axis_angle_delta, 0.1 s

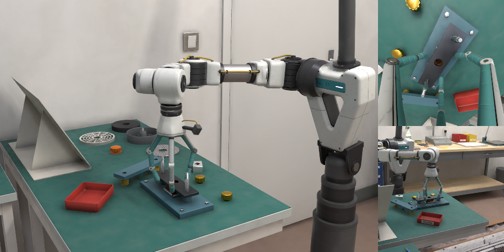R 674 -78 54, 0 -1 -100, 100 -7 0, 85, tips 0 -49 200, 42 24 200, -42 25 200. Camera 1344 970 607, -55 -78 -30, -82 57 -1

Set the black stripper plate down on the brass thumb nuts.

position: 0.0 0.0 -0.3; gripper: 8.4; thumb: 0.0 0.0 0.0; index: 0.0 0.0 0.0; middle: -0.1 0.0 0.0
